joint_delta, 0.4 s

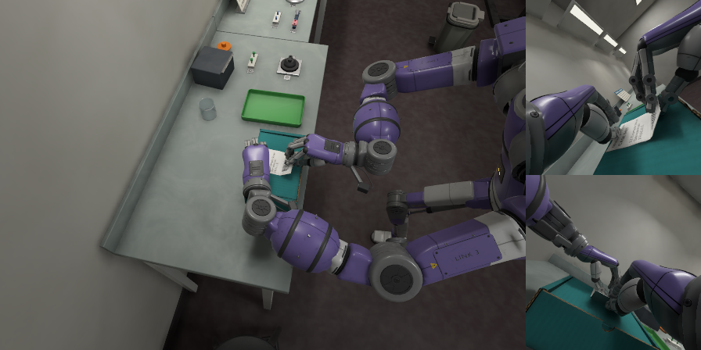R joints 93 11 -85 108 -20 -95 86, 572 77 94, 71 2 -71, 71 -4 71, 0, tips 16 39 125, 22 51 126, 4 54 125, -12 48 121. L joints 92 30 -48 57 129 -60 -78, 658 71 90, 18 -65 -74, -20 71 -67, 8, tips 16 -38 123, 21 -61 126, 4 -61 125, -13 -62 122. Torso joints 340. Base. Camera 551 501 765, 11 -48 -87, -98 -21 -1

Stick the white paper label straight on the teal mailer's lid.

R500500500498501502501513t500491499i501513500m500510500r500512500 L499497499494499499496516t498517502i500500500r500500500 B500500500
